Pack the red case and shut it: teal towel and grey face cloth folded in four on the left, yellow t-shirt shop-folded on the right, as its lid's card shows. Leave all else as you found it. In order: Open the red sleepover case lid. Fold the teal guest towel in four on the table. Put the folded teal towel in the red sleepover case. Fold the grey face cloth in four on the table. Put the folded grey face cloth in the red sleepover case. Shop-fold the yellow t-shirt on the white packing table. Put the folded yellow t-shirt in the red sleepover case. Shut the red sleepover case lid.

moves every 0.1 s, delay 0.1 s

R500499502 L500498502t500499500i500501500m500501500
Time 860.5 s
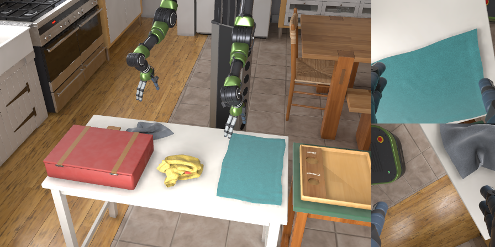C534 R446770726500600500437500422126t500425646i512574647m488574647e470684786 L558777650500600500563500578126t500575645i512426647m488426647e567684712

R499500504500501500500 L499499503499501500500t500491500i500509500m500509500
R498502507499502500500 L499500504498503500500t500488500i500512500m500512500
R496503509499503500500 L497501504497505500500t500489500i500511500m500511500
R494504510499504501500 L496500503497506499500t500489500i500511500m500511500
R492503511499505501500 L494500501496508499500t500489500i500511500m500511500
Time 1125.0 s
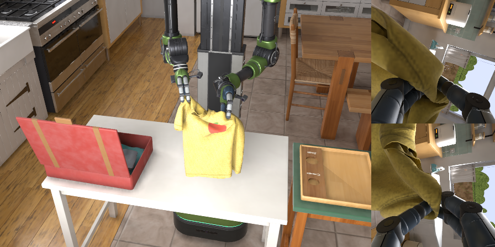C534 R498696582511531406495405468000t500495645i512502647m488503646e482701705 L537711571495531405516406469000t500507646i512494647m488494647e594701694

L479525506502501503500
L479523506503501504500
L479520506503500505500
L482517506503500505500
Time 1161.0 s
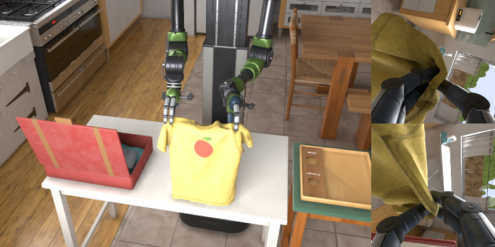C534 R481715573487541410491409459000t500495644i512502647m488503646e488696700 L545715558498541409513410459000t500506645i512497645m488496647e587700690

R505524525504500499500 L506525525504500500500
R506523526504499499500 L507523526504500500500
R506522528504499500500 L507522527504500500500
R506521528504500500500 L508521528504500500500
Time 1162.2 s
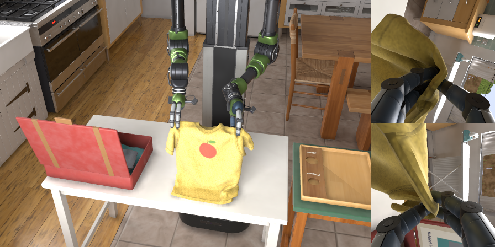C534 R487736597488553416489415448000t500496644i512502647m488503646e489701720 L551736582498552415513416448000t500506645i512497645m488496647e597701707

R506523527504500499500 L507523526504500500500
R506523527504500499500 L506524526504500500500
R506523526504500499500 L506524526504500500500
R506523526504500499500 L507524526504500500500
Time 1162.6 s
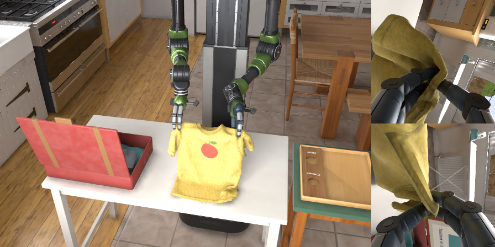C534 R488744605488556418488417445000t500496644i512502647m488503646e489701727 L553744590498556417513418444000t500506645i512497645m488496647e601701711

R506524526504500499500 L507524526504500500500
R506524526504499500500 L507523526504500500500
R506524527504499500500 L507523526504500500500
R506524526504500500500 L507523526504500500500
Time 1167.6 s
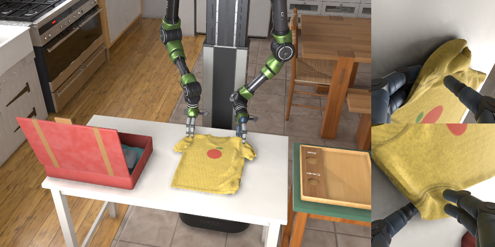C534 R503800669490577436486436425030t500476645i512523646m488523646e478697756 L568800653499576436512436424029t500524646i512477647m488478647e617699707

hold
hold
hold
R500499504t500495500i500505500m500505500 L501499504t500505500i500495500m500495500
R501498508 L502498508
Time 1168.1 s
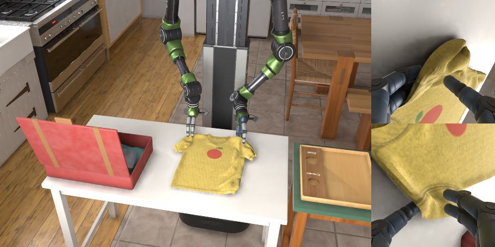C534 R503799669491576436486436425030t500476645i512523647m488523646e477697757 L568799654499576435512436424030t500524645i512477647m488477647e618699707

R503495514m500504500 L504495515
R505492519 L505492520
R506485523500501499500 L505486524501498501500
R506479525500502498500 L504480525502496502500
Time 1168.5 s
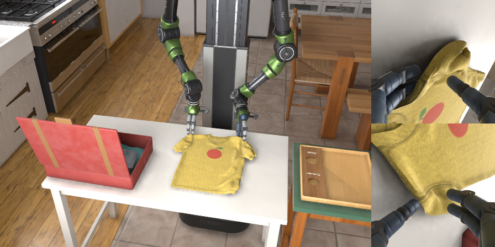C534 R504797674490576436485436425038t500472645i512527647m488527646e473696759 L569797659498576435512436424038t500528645i512473647m488473647e620698703

R505472523501505497500 L502474523504493504500
R504468517501508495500 L500472519506490505500
R501468505502512493500 L496474512506489506500
R499471493502514492500 L494478506506488505500
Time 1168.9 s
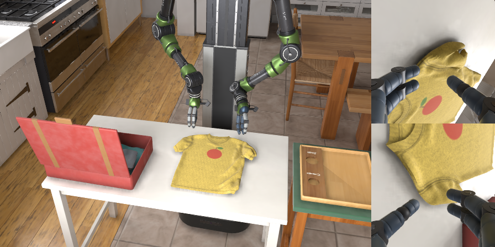C534 R506790679490577437479437425038t500472645i512527647m488527646e468693763 L569791664500579438520440423038t500528645i512473647m488473647e625697699

R496475482502516491500 L492483502505490505500
R494478473502516491500 L491486499504491504500
R492481467502517492500 L491489498503493504500
R491484463502516492500 L491490497503493504500
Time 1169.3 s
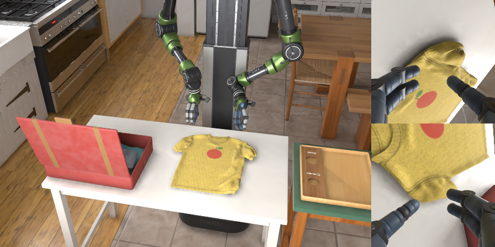C534 R504782674487580441462441429038t500472645i512527647m488527646e471692766 L567785665502582443532445423038t500528645i512473647m488473647e627696700

R490486462502516492500 L491492497503494503500
R490488461502515492500 L492493497503495503500
R490489460502515492500 L492494497502495503500
R490490460502514492500 L492495497502495503500
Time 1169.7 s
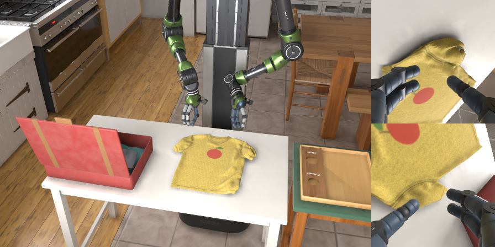C534 R501778661484583446444448436038t500472645i512527647m488527646e482696760 L564783664503584446539449423038t500528645i512473647m488473647e627696703

R490491460502514493500 L491495497502495503500
R490492460502514493500 L490495497502495503500
R490493460502514493500 L490495497502495503500
R490494460502515492500 L489496497503494503500
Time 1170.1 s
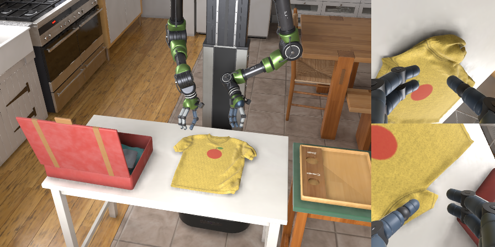C534 R498775649483585451431454444038t500472645i512527647m488527646e487699750 L561781663503585448545452424038t500528645i512473647m488473647e625697705

R490495459502515492500 L489496498503494503500
R490496459502515492500 L488497498504493503500
R490497459502516492500 L486496499504492504500
R491498460502516491500 L485496499504491505500
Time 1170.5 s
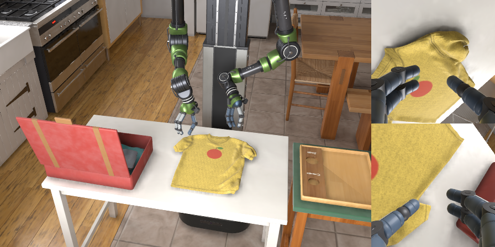C534 R495774637483588455419462455038t500472645i512527647m488527646e489701738 L558780663503587452551457426038t500528645i512473647m488473647e622698706

R493499461502517491500 L484497500504490505500
R494499462502517491500 L483497500505490505500
R496499463502517491500 L482497501505490506500
R496499463502517491500 L481497501505490506500
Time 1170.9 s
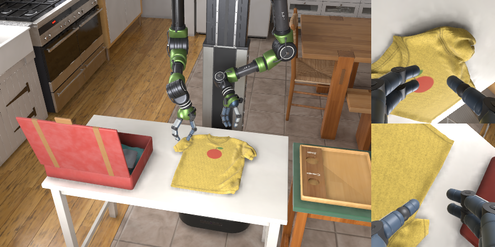C534 R493774625484590460409471470038t500472645i512527647m488527646e489701726 L553780662503590456561464430038t500528645i512473647m488473647e618699707

R497499463502517491500 L481497501505489506500
R498500463502517491500 L479498501506489506500
R499500463502517491500 L478498502506488506500
R499500463502517491500 L476498502506488506500
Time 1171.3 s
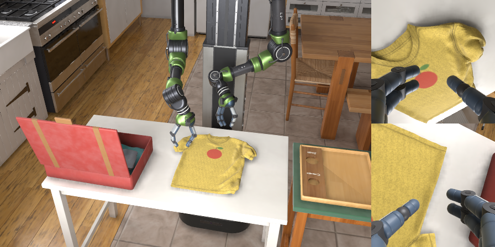C534 R492775613486593465403480486038t500472645i512527647m488527646e488700714 L547779663502592462571472435038t500528645i512473647m488473647e612700708

R499500463502517491500 L474498503506488506500
R500500462502516491500 L471498503506488507500
R500501461502516491500 L467498503507487507500
R501501461502515491500 L464498503507487507500
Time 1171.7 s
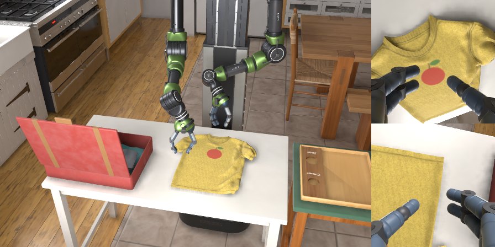C534 R492775603489595470401488501038t500472645i512527647m488527646e487698705 L539779663501594467579479443038t500528645i512473647m488473647e606701707

R501503464502514492500 L462499503507487507500
R502504467501512494500 L460499503506488506500
R502506472501510495500 L460500503505490506500
R503507476501508496500 L460501503504491505500
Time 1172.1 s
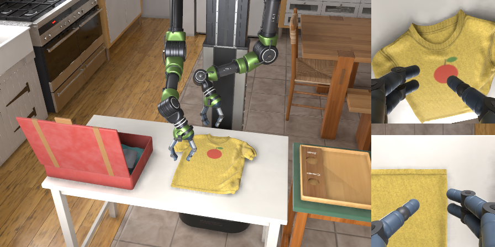C534 R493776592492596473401496515038t500472645i512527647m488527646e486693692 L528779664498596474587489453038t500528645i512473647m488473647e596701705

R503507481 L464501504504493504500
R503506485500504498500 L468501503503494503500
R502505489500503498500 L475501503503496503500
R502503493 L481501502502497502500
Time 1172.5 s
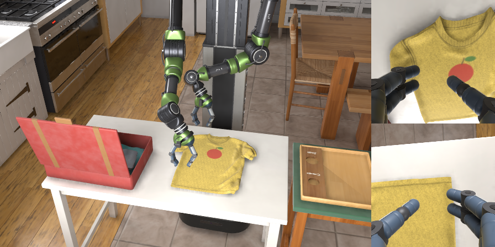C534 R493779586494596474402499521038t500472645i512527647m488527646e485688683 L517779665496597477591494459038t500528645i512473647m488473647e585701703

L489500502
R501500498
hold
hold
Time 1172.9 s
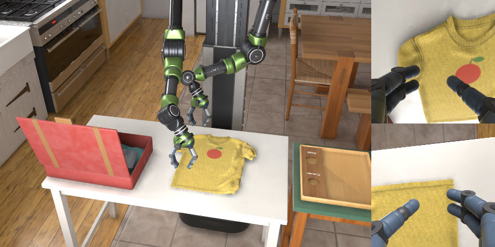C534 R494780584494597475403500522038t500472645i512527647m488527646e485686680 L513780665495597478592496461038t500528645i512473647m488473647e580700702

hold
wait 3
R501498502
hold
hold
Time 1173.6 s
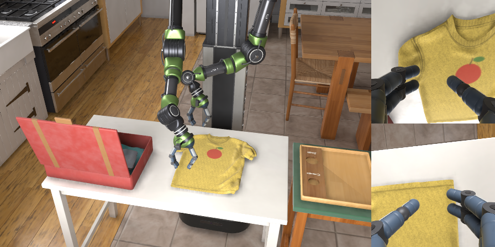C534 R494780584494597475403500522038t500472645i512527647m488527646e485686679 L513779665495597478592496461038t500528645i512473647m488473647e580700702

hold
hold
R501500501 L500500501
R501504501e500504498 L500505501e499505500
R501512501e500512498 L500512501e499513500
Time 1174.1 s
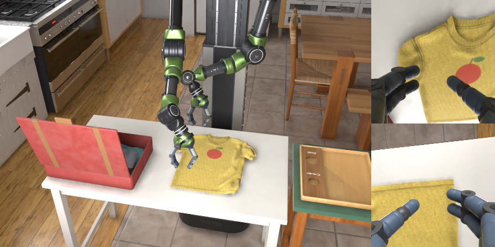C534 R494780584494597475403500522038t500472645i512527647m488527646e485686680 L513780665495597478592496461038t500528645i512473647m488473647e580700702

R501522501e500520498 L501522501e499521500
R501530501e500524495 L501531501e498527499
R500533501e499526494 L501534500e498529499
R500533500e499526495 L500534500e498529499
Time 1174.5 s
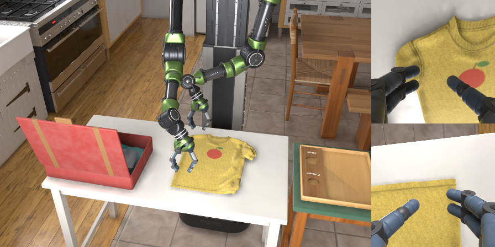C534 R494786584494597475403500522038t500472645i512527647m488527646e485691679 L513786665495597478592496461038t500528645i512473647m488473647e580705702

R500531500e500528497 L501531500e499530500
R501527500e500531500 L501528501e500531500
R501520501e500531504 L501521501e502529500
hold
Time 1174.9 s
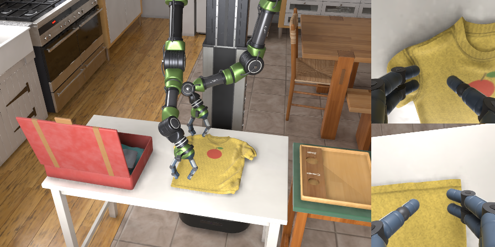C534 R494796584494597475403500522038t500472645i512527647m488527646e485700678 L513796665495597478592496461038t500528645i512473647m488473647e579714702

hold
hold
hold
hold
L500500501
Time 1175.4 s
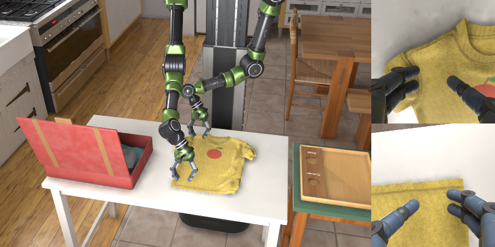C534 R494798584494597475403500522038t500472645i512527647m488527646e485705680 L513798665495597478592496461038t500528645i512473647m488473647e580719702

hold
R501500501 L501500501500499500500
R502501501 L503501502
R504503500500501500500 L505503503500498501500
R506504500 L506505504500497501500
R506506500 L507507504
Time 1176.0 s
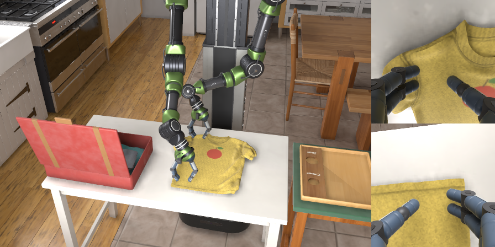C534 R494799584494597475403500523038t500472645i512527647m488527646e485705679 L513799666495597478592496462038t500528645i512473647m488473647e580719702

R506508500 L506509504500498501500
R504509500 L505510503
R503508500 L503510503
R502507501 L502508502
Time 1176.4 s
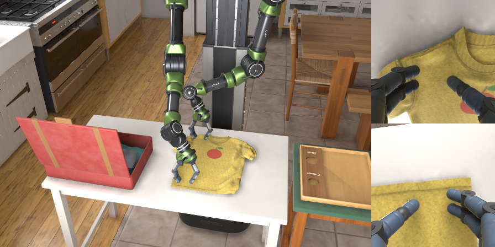C534 R496801584494597475403500523038t500472645i512527647m488527646e486703677 L515801666495597478593497464038t500528645i512473647m488473647e581719702

R501504501
L501502501
hold
hold
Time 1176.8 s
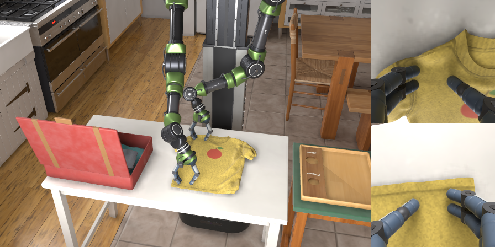C534 R496803584494597475403500523038t500472645i512527647m488527646e486702674 L515803667494597478593497464038t500528645i512473647m488473647e581719702

hold
hold
R501500501 L501501500
R501501500 L501502500
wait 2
R500501501m500499501
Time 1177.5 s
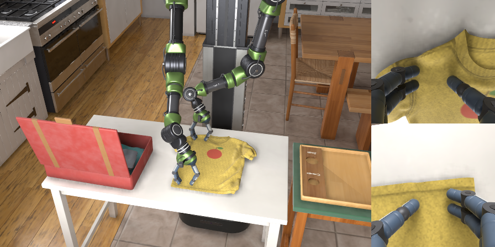C534 R496803584494597475403500523038t500472645i512527647m488527646e486701674 L515803667494597478593498464038t500528645i512473646m488473647e581719702

hold
L501502500
hold
Rm500500501
hold
Li500499501
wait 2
Rt500505500i500495500m500495500 Lt500495500i500504501m500505500
hold
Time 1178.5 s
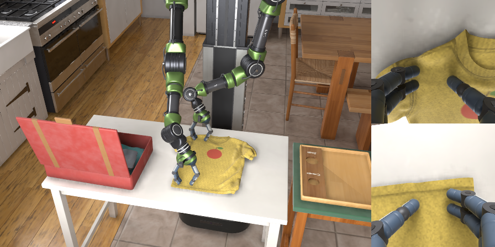C534 R496803584494597475403500523038t500472645i512527647m488526646e486701673 L515803667494597479593498464038t500528645i512473646m488473647e581719702

Rt500505500i500495500 Lt500495500i500504500m500505500
Rt500505500i500495500m500495500 Lt500495500i500505500m500505500
Rt500505500i500495500 Lt500495500m500505500
Rt500505500i500495500m500496500 Lt500495500i500504500m500505500
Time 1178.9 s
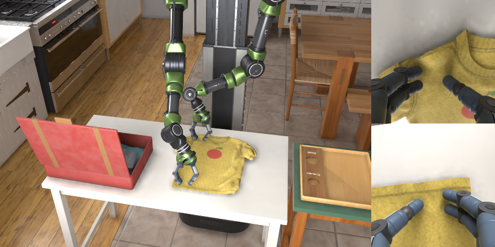C534 R496803584494597475403500523025t500479645i512521647m488522646e486701673 L515803667494597479593498464026t500521645i512478646m488479647e581719702

R501502502t500505500i500495500m500496501 Lt500495500i500504501m500505500
Rt500505500i500495500 L501502501t500495500m500505500
Rt500505500i500495500m500496501 Lt500495500i500504501m500505500
R501501502t500505500i500495500m500496500 Lt500495500i500504500m500505500
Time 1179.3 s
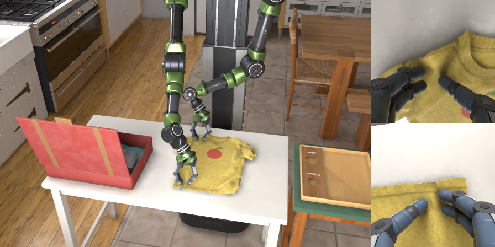C534 R496803583494597475403500523015t500485645i512515647m488518646e486700673 L515803667494597478593498464015t500515645i512481646m488485647e581719702

Rt500505500i500495500m500496500 L502503500t500495500i500504500m500505500
R501502502t500505500i500495500m500496500 Lt500495500i500504501m500505500
Rt500505500i500495500m500496501 L502502500t500495500m500505500
Rt500505500i500495500 Lt500495500i500503501m500506500
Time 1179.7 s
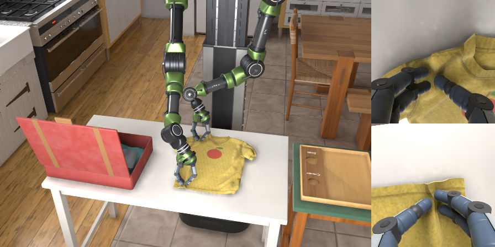C534 R496803583494597475403500523003t500491646i512509647m488513646e486700673 L515803667494597478593498464002t500509645i512487646m488491647e581719702

Rt500505500i500494500m500497501 Lt500495500i500504501m500506500
Rt500506500i500494500m500496501 Lt500495500i500504501m500506500
Ri500493499m500496500 Lt500495500i500504501m500506500
Rt500506497i500494497m500498499 Li500504501m500505499
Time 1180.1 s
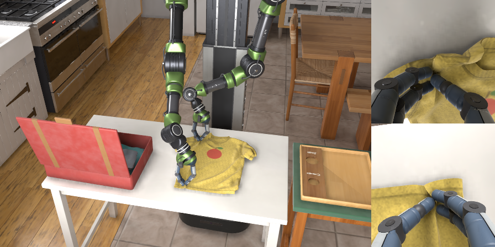C534 R496803583494597475403500523000t500494647i512506648m488511646e486700672 L515803667494597478593498464000t500505646i512491646m488495648e581719702

Rt500518490i500484492m500488495 Li500504500
R501501502t500528482i500476487m500480491 Li500505500
Rt500531479i500472484m500477489 Li500505500
R501501502i500476486 Li500500501
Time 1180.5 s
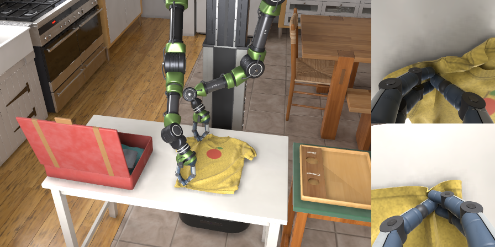C534 R496804583494597475403500523000t500498645i512501646m488509645e486700672 L515803667494597478593498464000t500504647i512494647m488496648e581719702

Lt500487494i500507497m500511495
R501502501 Lt500476486i500515492m500520489
Ri500481488 Lt500468477i500523486m500527483
Lt500471478i500522487
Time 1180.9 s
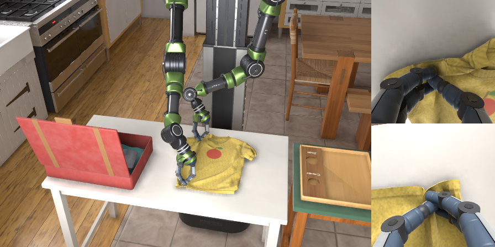C534 R496804583494597475403500523000t500500644i512498645m488509645e486700672 L515803667494597478593498464000t500501645i512496646m488498647e581719702

R501501502 Lt500473480i500521488
Rt500526482 L501502500m500522486
hold
hold
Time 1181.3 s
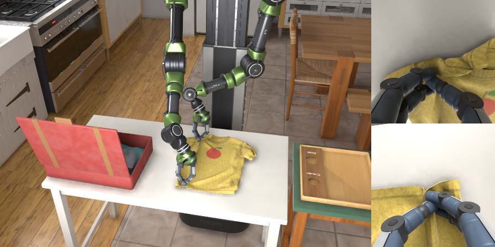C534 R496804583494597475403500523000t500500644i512498645m488509645e486700672 L515804666494597478593497464000t500498644i512497645m488501646e581719702

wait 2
R500502502
L501503500
hold
L501502500
R501501502
hold
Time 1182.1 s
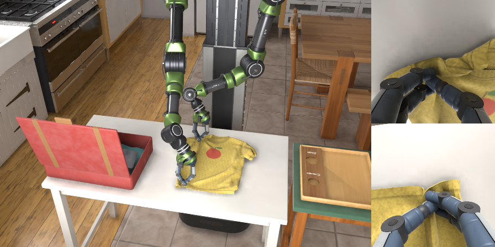C534 R496804583494597475403500523000t500500644i512498645m488509645e486700672 L515804666494597478593497464000t500498644i512497645m488501646e580719702

R501502502
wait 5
R501501502 L501503501
hold
hold
hold
R500498502500501500500 L503499500499501500500
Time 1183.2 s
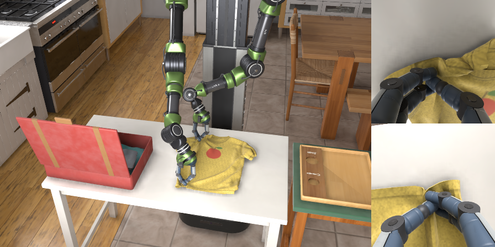C534 R496804583494597475403500523000t500500644i512498645m488509645e486700672 L515804666494597478593497464000t500498644i512497645m488501646e580719702

R500495501500502501500 L505496499498502501500
R499489501500503502500 L507490497498504501500
R499482500499504502500 L509483496497505502500
R499477500499505502500 L510478495497507503500
